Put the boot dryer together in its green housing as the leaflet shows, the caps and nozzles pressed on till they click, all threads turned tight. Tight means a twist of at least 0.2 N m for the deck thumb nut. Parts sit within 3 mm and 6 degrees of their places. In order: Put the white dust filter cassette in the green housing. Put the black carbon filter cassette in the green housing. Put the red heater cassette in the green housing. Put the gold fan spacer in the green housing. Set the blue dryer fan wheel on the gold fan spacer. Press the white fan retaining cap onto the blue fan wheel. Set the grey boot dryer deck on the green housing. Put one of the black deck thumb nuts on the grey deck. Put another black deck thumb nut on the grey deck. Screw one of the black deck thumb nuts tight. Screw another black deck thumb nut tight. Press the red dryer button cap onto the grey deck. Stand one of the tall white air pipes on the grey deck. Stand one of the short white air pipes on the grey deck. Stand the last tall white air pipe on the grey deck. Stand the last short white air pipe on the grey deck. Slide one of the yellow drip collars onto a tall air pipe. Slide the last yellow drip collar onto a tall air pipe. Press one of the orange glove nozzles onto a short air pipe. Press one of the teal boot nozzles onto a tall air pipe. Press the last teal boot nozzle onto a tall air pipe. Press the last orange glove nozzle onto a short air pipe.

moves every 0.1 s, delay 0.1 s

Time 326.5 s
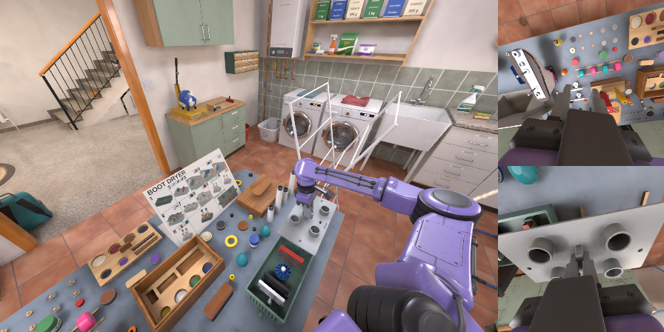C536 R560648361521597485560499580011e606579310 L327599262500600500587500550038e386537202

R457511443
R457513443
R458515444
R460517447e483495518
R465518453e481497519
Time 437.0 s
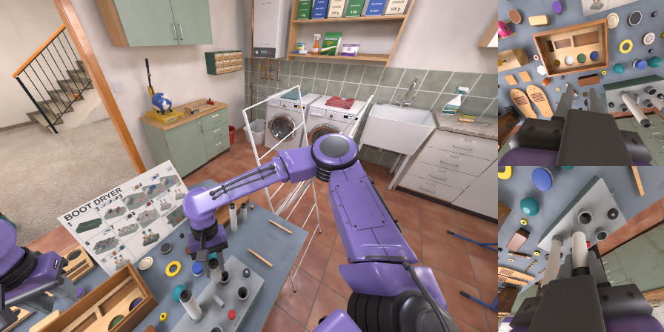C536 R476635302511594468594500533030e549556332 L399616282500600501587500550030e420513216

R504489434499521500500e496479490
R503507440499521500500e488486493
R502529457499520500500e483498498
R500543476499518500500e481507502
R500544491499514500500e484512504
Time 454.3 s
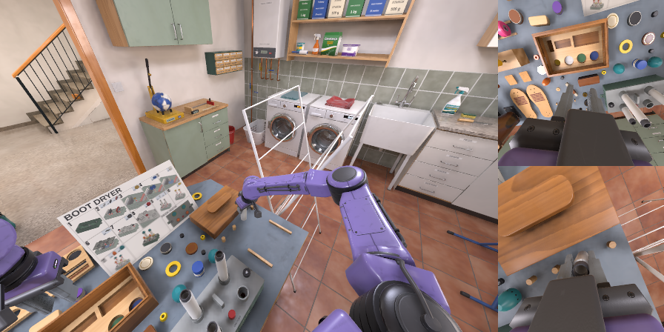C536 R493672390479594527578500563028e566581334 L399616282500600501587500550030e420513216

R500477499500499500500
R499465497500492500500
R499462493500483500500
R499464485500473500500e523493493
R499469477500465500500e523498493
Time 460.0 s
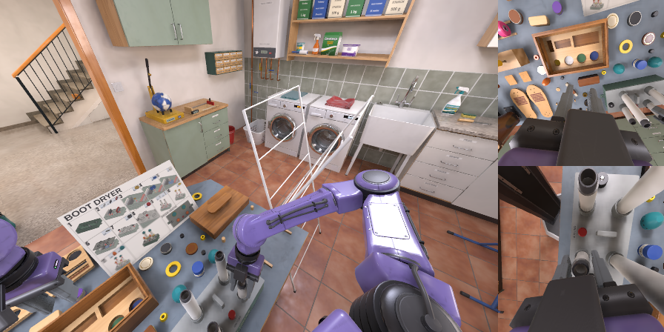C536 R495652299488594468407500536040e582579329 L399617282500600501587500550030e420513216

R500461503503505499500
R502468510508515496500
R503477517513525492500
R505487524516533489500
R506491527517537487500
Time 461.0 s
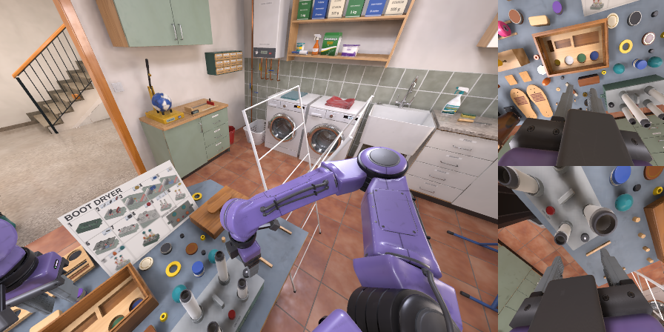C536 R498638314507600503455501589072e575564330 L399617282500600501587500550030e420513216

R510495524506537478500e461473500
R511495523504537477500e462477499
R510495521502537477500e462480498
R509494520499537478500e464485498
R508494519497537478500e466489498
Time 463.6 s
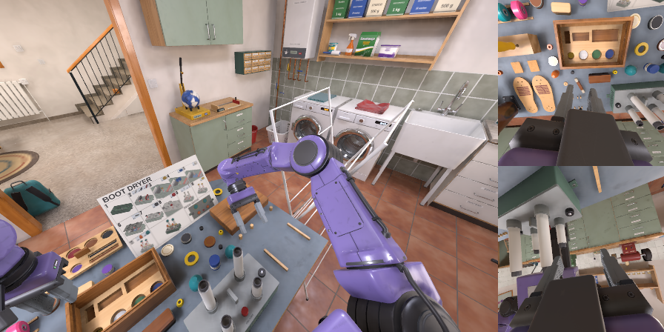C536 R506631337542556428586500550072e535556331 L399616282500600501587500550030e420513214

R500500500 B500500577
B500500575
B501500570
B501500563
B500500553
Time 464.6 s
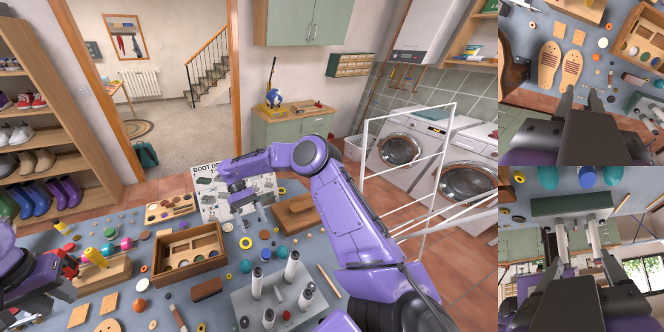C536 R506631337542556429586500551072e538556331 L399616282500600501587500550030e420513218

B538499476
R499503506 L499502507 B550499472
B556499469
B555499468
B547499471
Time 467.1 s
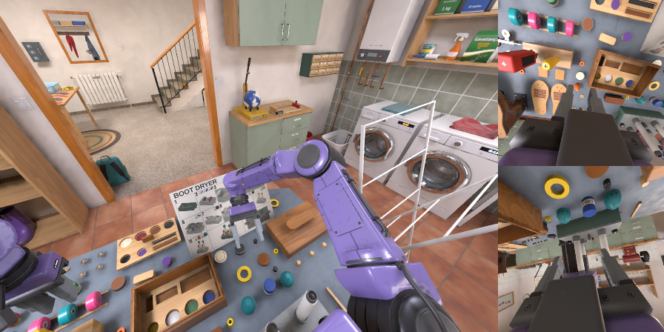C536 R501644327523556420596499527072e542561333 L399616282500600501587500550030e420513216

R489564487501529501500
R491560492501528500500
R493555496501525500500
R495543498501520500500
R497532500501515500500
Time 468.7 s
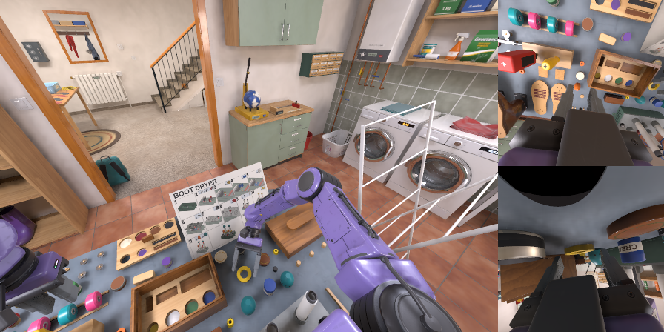C536 R496682321479556420597499475072e547584336 L399616282500600501587500550030e420513216

R500505500
hold
R500500500500500500460
R500500500500500500460
R500500500500500500460
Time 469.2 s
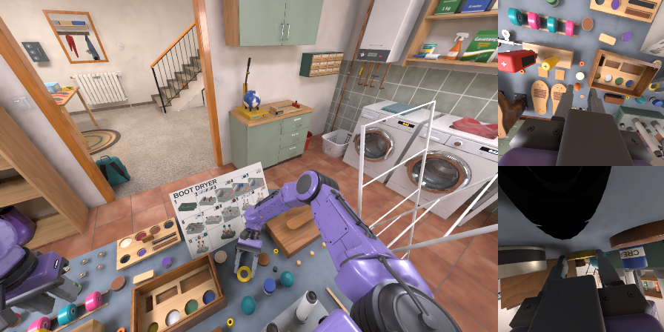C536 R495684321479556420597500475054e546585336 L399616282500600501587500550030e420513216

R500500500500500500490
R500500500500500500490
R500500500500500500490
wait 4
R500488500
R500474499e512480502
R501455497
R502443494
R504436489499496500500
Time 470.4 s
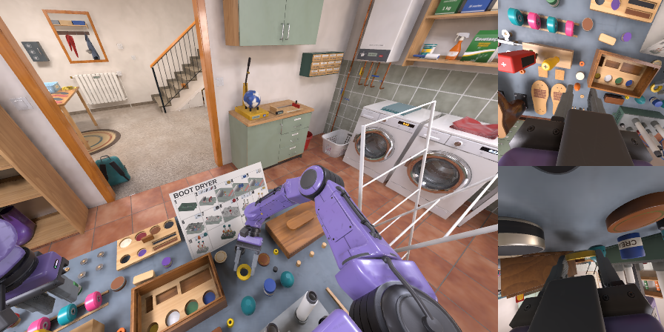C536 R496677321479556420597500474054e550579336 L399616282500600500587500550030e420513216

R506435484499491500500
R509436478499480500500
R513438473499469500500e494460490
R516441468499461500500
R518444465499458500500
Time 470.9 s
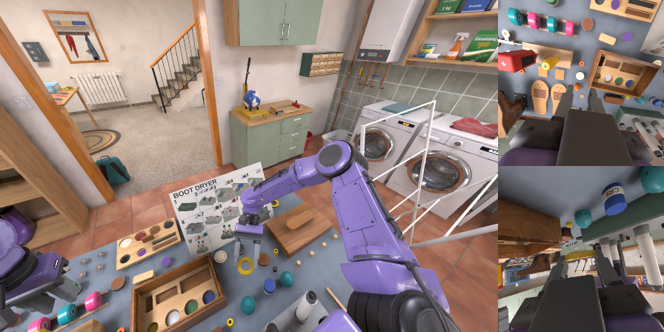C536 R498651314493556418600500492054e554560333 L399616282500600501587500550030e420513216

R520448461500457499500
R521452458500457499500e478464483
R521456455500456499500e478466481
R521459453499459499500
R519462450499470499500
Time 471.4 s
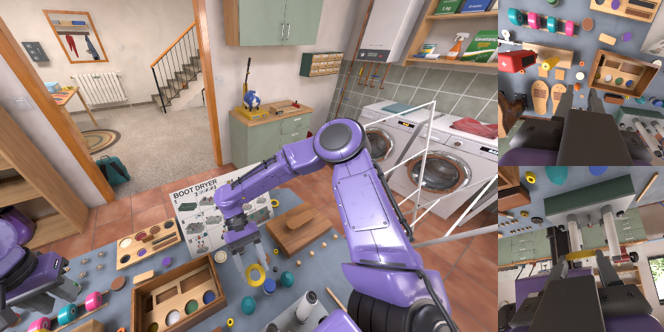C536 R506629298541557429587500550054e547544326 L399617282500600500587500550030e420513216

R517467446
R516478446499494500500e506482487
R514490450499498500500e505491494
R510503464
R505511479
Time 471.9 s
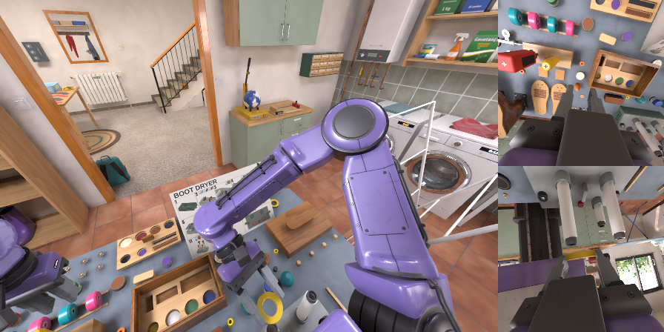C536 R513618277559557442571500571054e546534320 L399616282500600501587500550030e420513217

R501511491
R500507496
hold
hold
hold
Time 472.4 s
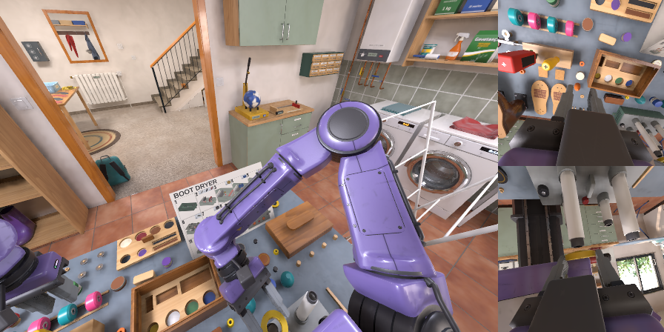C536 R514621271559556442570500571054e544536320 L399617282500600501587500550030e420513216

hold
R499501501
R499503501
R499505500
R499506500
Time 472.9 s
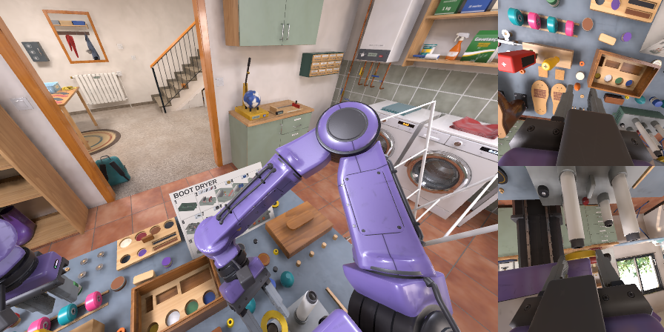C536 R514622271559556441571500571054e543536321 L399616282500600501587500550030e420513216

R499506500
R499507500
R500507500
R500507500
R500507500
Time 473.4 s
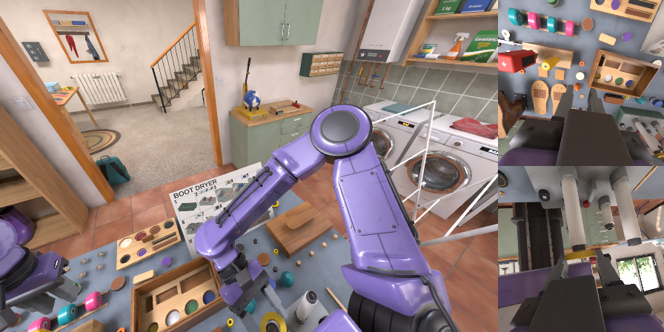C536 R514624271559556441570500571054e541538321 L399616282500600501587500550030e420513216

R500507500
R500507500
R500506500
R500506500
R500506500
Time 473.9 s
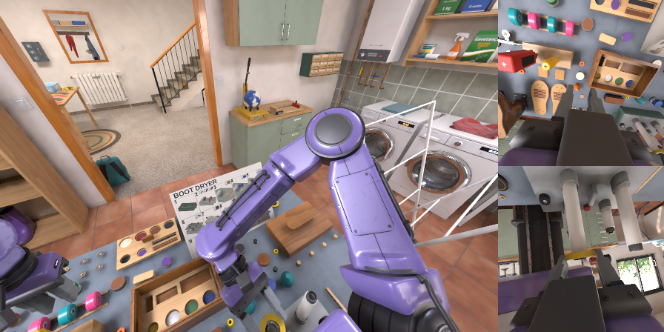C536 R514627271559556441571500571054e540539322 L399616282500600501587500550030e420513216

R500505500
hold
hold
hold
R501511499
R501523499e490516508
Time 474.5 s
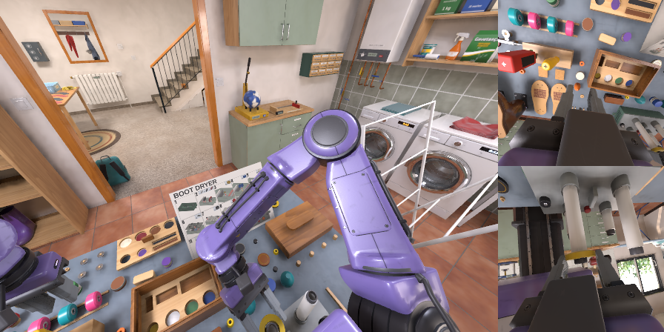C536 R514629271559556442570500571054e539540323 L399616282500600501587500550030e420513216

R501535500e484525511
R500542501e482530512
R500545501e482531511
R500546500
R501543500
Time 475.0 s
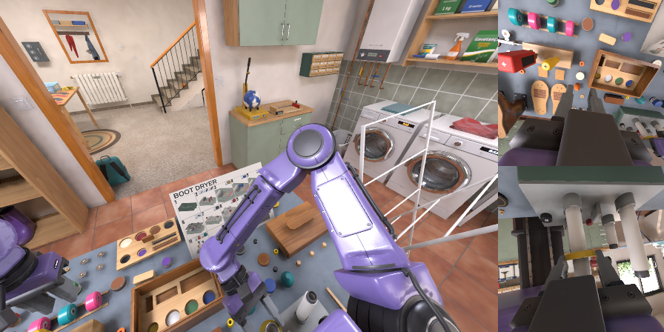C536 R514644271559555441570500571054e531552327 L399616282500600501587500550030e420513216

R501539500
R500530500
R500522500
R500515500
R501512500
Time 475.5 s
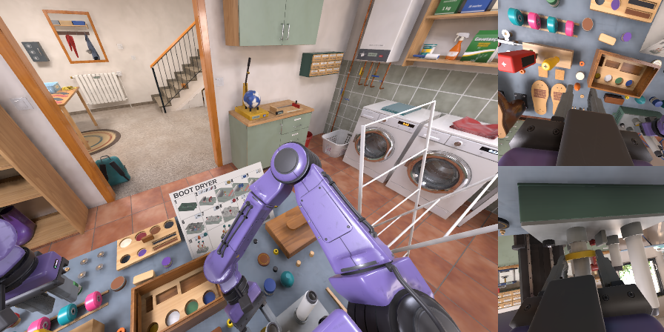C536 R514657271559556441570500571054e527560329 L399616282500600501587500550030e420513216

R500508500
hold
hold
hold
R500499500500500500510
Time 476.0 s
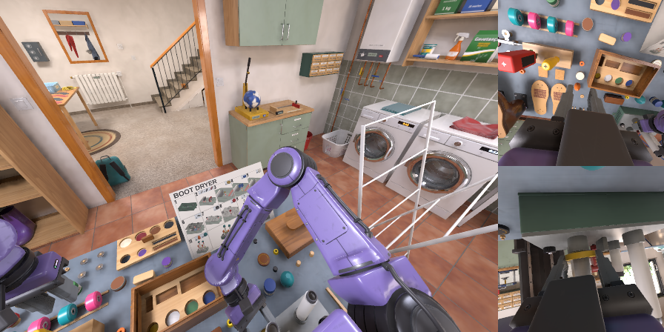C536 R514660271559556442570500571054e525562329 L399616282500600501587500550030e420513216

R499497500e503499501
R496489503501500501500e506492500
R492480509502499503500e509483498
R482473521506499506500e512472495
R473470534509498509500e513467492
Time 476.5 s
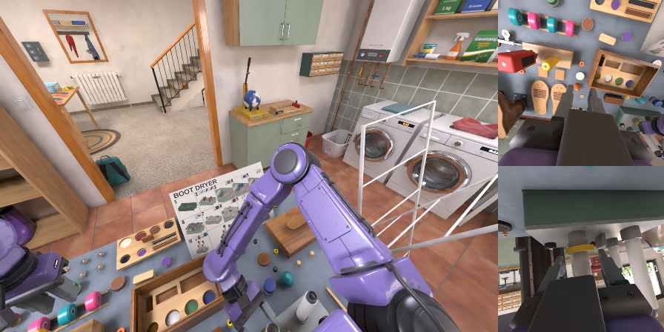C536 R512656273558558443570500571064e527560329 L399616282500600501587500550030e420513216

R473472548511497511500e518467492
R481477558511497512500e525471494
R496487564511497512500e534478498
R510496566511497512500e540486501
R520503567511496512500e545492503
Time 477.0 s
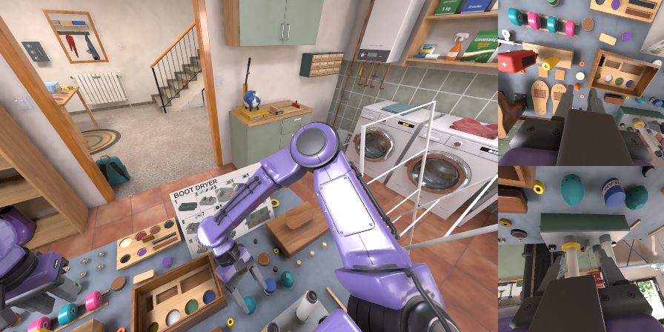C536 R505647295549574455568500574064e536547326 L399616282500600501587500550030e420513216

R525507566511496512500e548497503
R526508566511496513500
R526509566512497513508
R526508566512497513500
R526508566512497513500e548510497
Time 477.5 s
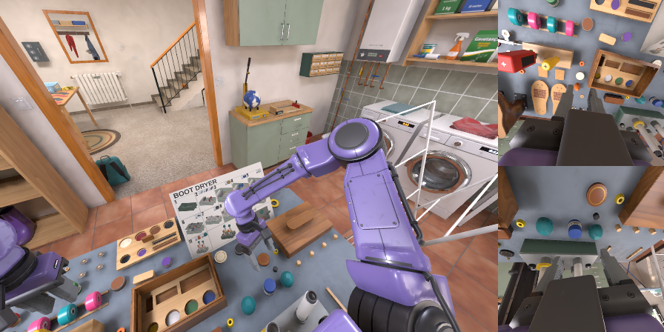C536 R515649322535588469564501577072e556546327 L399616282500600501587500550030e420513216

R526508566511496513500e547515497
R526508566511496513500e546518496
R526508566511497513500e542520495
R526507566511497513500e539522494
R525507566511497513500e535524494
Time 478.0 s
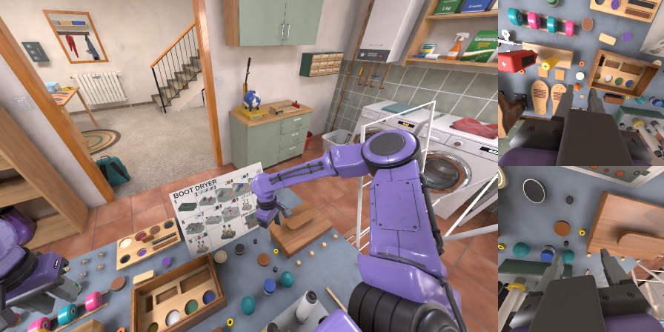C536 R525652349518597485560501580072e575551325 L399617282500600501587500550030e420513216

R525507566511497513500
R525507566511497513500
R526507566510497514500
R525506566510496514500
R525507566510497514500
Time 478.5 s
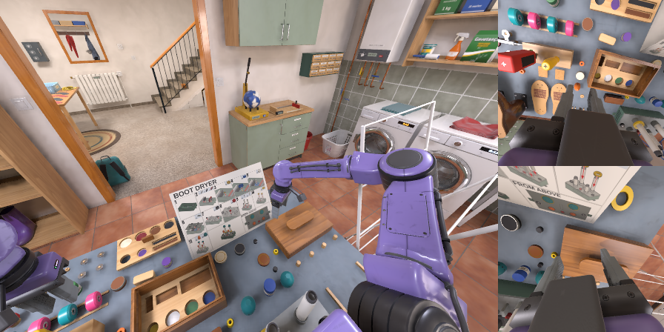C536 R536655379497600500556501583072e588563323 L399617282500600501587500550030e420513216

R523510566511497514500
R519515565511497514500
R509528558510497514500
R498540549510497514500
R487549535509497514500
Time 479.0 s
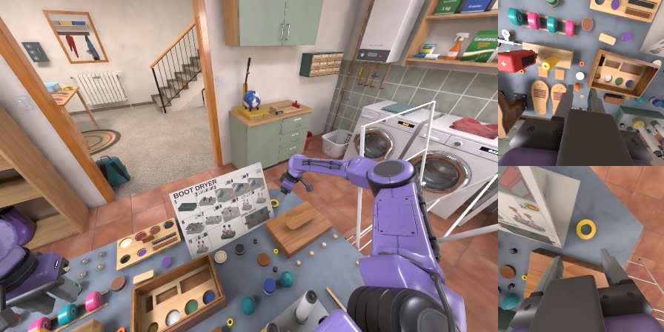C536 R543661403479597512553501585072e586570326 L399617282500600501587500550030e420513216

R481550524509497513500
R482541514507498510500
R486531508506499507500
R492518504
R496509501502500502500
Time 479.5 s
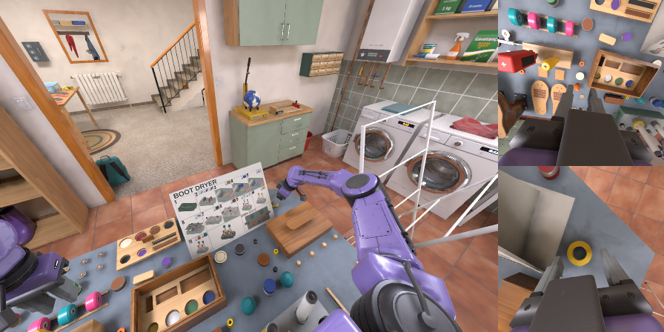C536 R537678411465591520550500587072e577584331 L399617282500600501587500550030e420513216

hold
hold
hold
R496508501
R492515502
R490518502
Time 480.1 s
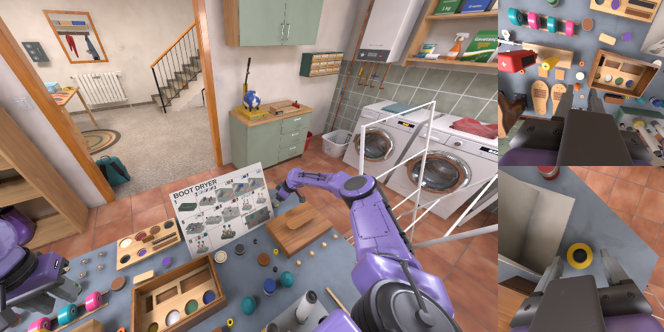C536 R536680412464591521550500587072e575588331 L399617282500600501587500550030e420513217

R491516502
R494510502
hold
hold
R500500499500500500460
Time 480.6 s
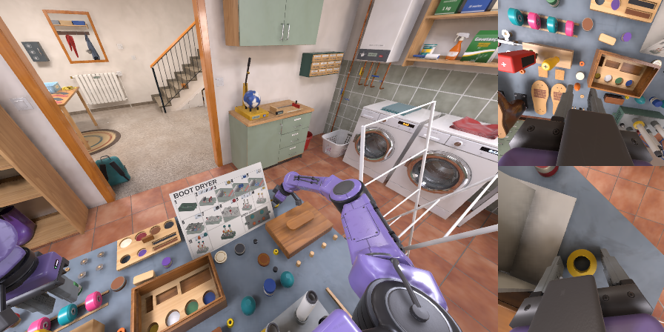C536 R533685412464591521550500587072e571591332 L399617282500600501587500550030e420513216

R500500500500500500460
R500500500500500500460
R500500500500500500490
R500500500500500500490
R500500500500500500490
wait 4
R505488497500498500500 L490495496500500500521
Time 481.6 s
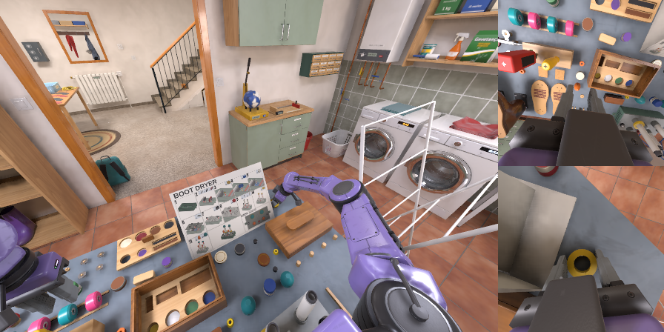C536 R533685412463591521550500587054e571591332 L399617282500600501587500550030e420513216

R510474494500495500500e524484493 L479491491
R518456489500490500500e535476491 L462491483
R521443485500485500500 L449495477
R524436482500482500500 L440500473
R521434480500481500500 L436503473500499501500
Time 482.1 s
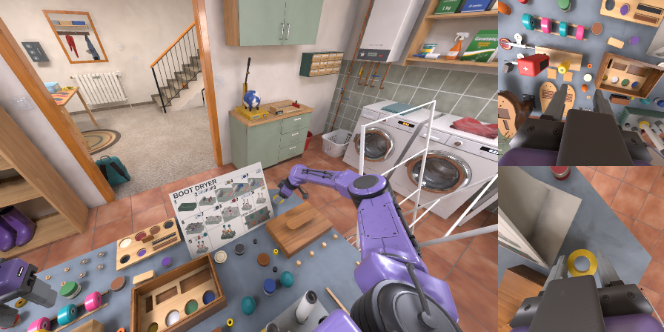C536 R538671409461591517539499592054e580584329 L386614277500600501587500550051e416514212

R510438474499481500500 L435506474503495502500
R495445468499480500500 L435507475506490505500
R474459461499480500500 L434510476509486507500e481510482
R457473458499480500500 L434513477510484509500e481511484
R445485456499481500500 L434519480511483510500e480513490
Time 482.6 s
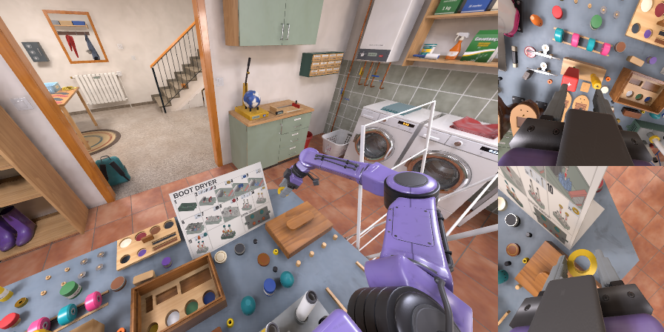C536 R536648395458591505510499599054e595574321 L357617266494599509579500561051e404519204

R440490457499481500500 L435525484511483510500
R439493457499481500500 L437532488510483511500
R440493457500480501500e485495510 L439537492509483511500
R440493457500480501500e481495512 L443542495509483512500
R441494457500481501500 L446546498508483512500
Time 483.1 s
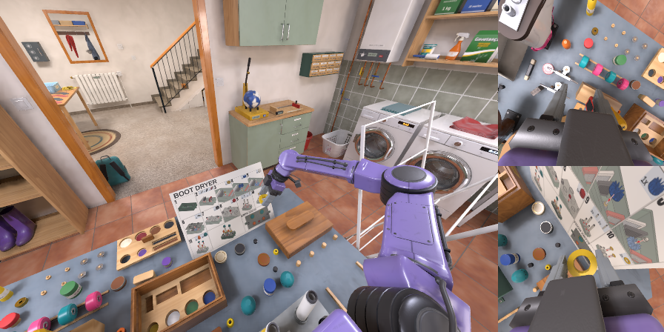C536 R514644379458591494485500599054e592572323 L333629261479596518564500577051e397525205

R443494459499482500500 L451550501507485511500
R449495463499484500500 L455554504505489508500
R459495471500487500500 L460557507504493505500
R471496479500491501500 L464558509502497503500
R484497488500495501500 L469556510
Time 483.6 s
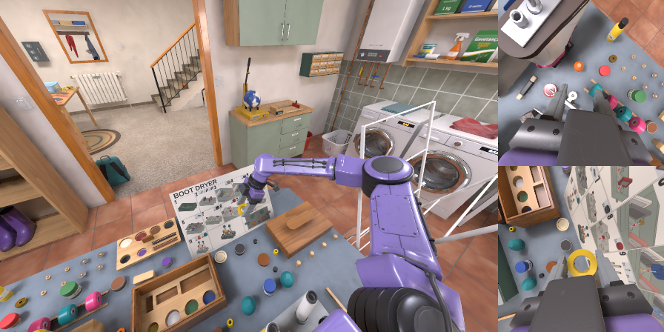C536 R491642363461591484462500592054e580568328 L313653262465591521550500587051e383544217

R493499494 L474552510
R499500498500499500500 L481541509
L488530507
L494517505
hold
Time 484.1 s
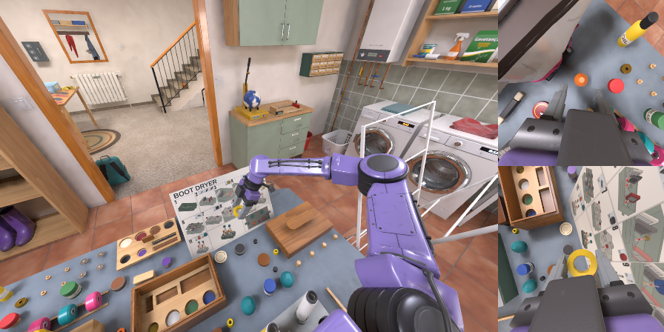C536 R489642362461591483460500592054e579568329 L305669265464591520550500587051e377560221

L499502501
hold
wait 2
L496506502
L492512505
L489520506
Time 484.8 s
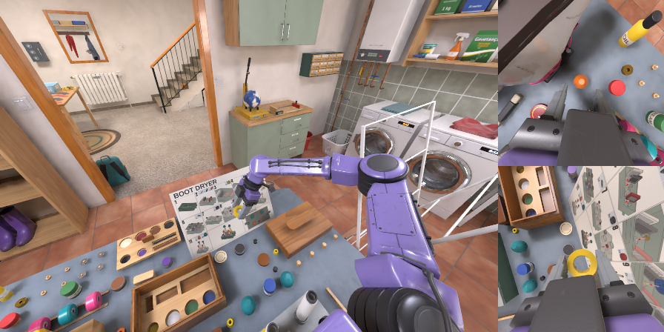C536 R489642362461591483460500592054e579568329 L304671266463591521550500587051e376565222

L488525507
L488527507
L489527506
L491523505
L493518504
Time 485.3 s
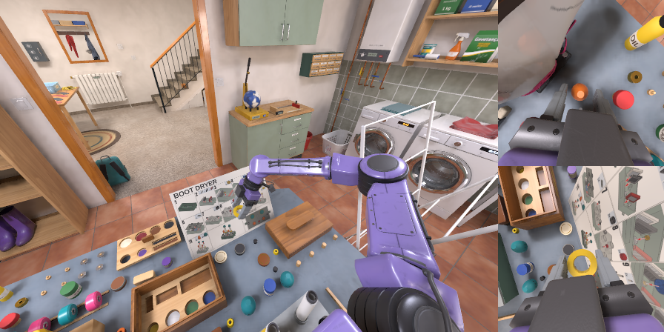C536 R489642362461591483460500592054e579568329 L299681269464591521550500587051e375579225

L496511503
L498505501
hold
L500500500500500500460
L500499500500500500460
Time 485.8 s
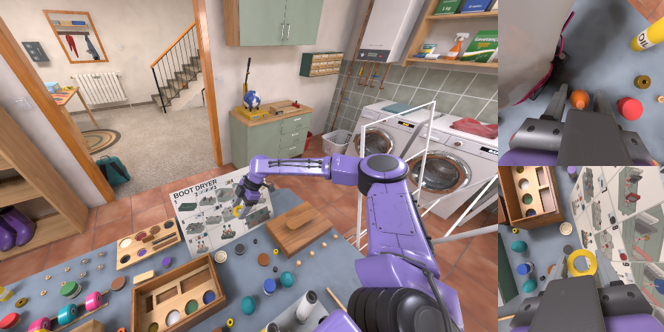C536 R489642362461591483460500592054e579568329 L297685269464591521550500587045e376584225

L500500500500500500466
hold
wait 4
L505488498500502500500
L511475495500504500500
L519457492500508500500
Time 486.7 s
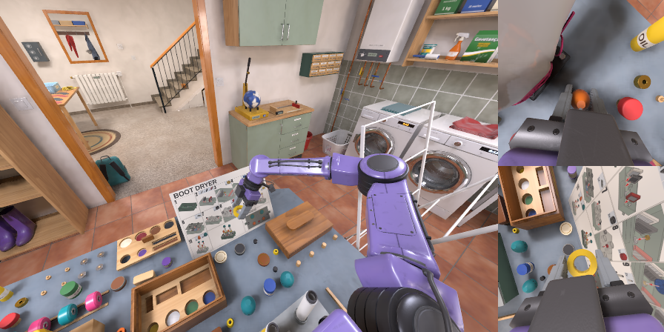C536 R489642362461591483460500592054e579568329 L298684269464591521550500587033e376583225

L526446490500511500500
L532440491500513500500
L536440492500514499500
L539441496500515499500e515443465
L542443499500515499500e519448466
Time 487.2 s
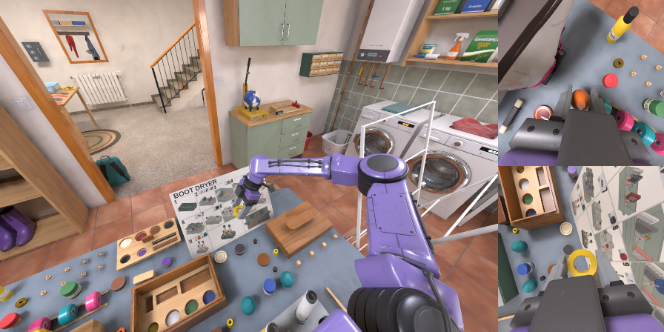C536 R489642362461591483460500592054e579568329 L308663267466590527562500578033e377557216

L546446504500515500500e523452471
L550449508499515500500e525456477
L554455514499515500500
L557460520499515499500
L559468525499515499500
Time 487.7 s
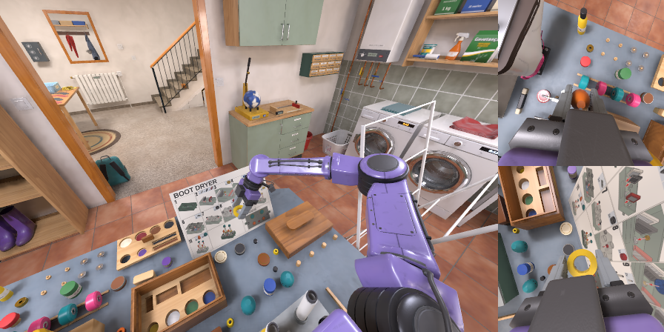C536 R489642362461591483460500592054e579568329 L327641268473590533578500563033e386537204

L560475530500515499500
L560483535500515499500
L561489538500515500500
L560494540500515500500
L560496541500515500500
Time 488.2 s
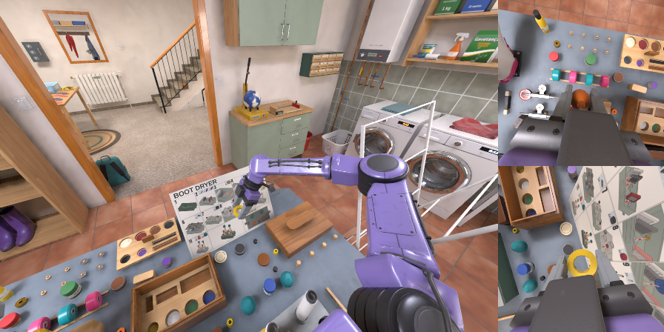C536 R489642362461591483460500592054e579568329 L354631282481591538590501543033e397525208

L560498541500515499500
L560500540500515499500
L556503538500514499500
L551506534500513500500
L539509526500510500500
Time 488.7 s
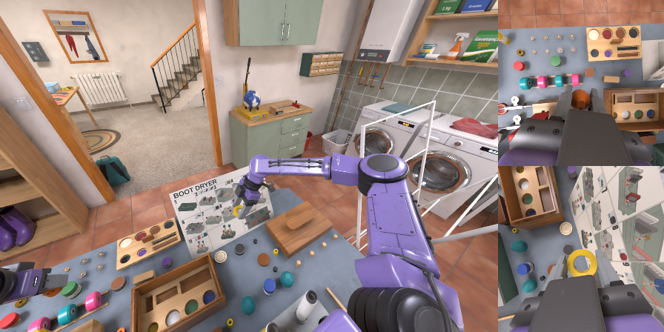C536 R489642362461591483460500592054e579568329 L376630297489591541597500526033e402523217

L527510518501507500500
L514508509501504499500
L506504503
hold
hold
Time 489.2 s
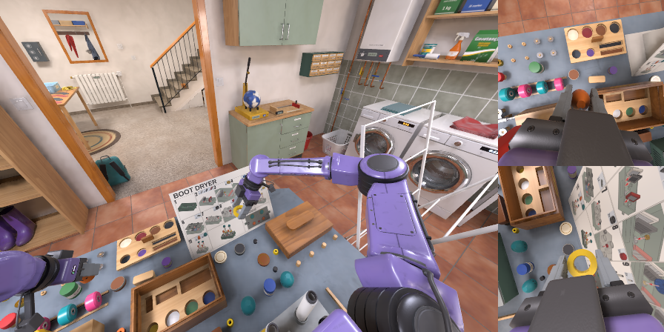C536 R489642362461591483460500592054e579568329 L387634305493591542599500516033e404524224

R500500500
hold
B497500497
B488500488
B474501475
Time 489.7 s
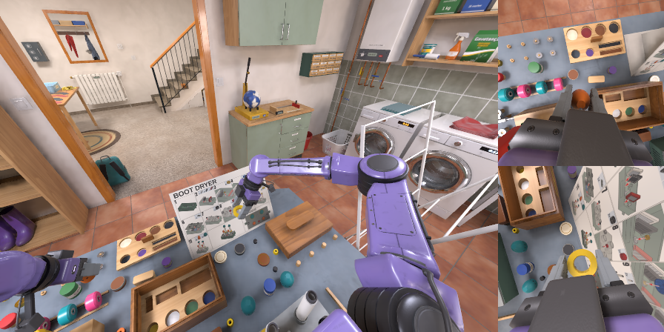C536 R489642362461591483460500592054e579568329 L388634305494591542599500516033e404524223

L503498498 B461501463
R506496496 L505496497 B450502455
L504496497 B442502447
R502498498 B436503440
L500500500 B435503438
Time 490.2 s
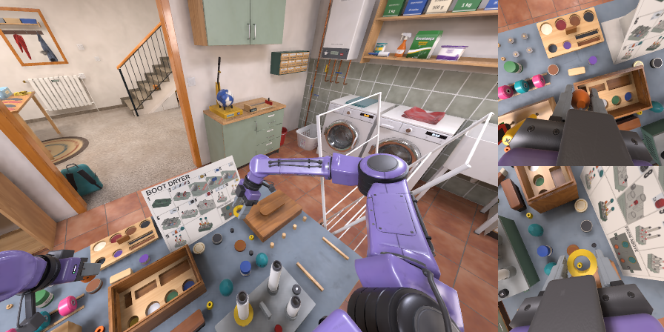C536 R489642362461591483460500592054e579568329 L387634305493591542599500516033e403524224

L500500500500501500500 B437503438
L500500500 B442503444
B450502451
B461502462
L496502501 B474501475
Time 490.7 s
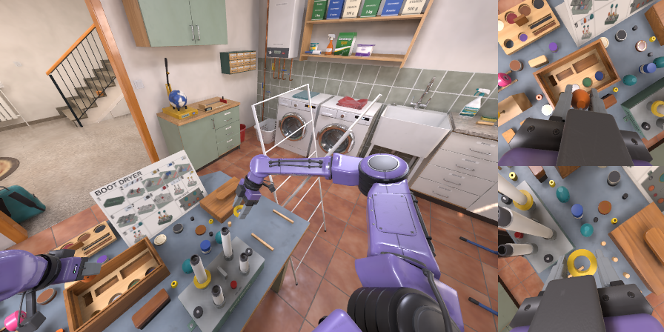C536 R489642362461590483460499592054e580568327 L387633306493590542599500515033e403524225

R496502502 B488500488
R495502503 L496502501
hold
hold
L501499499500499500500
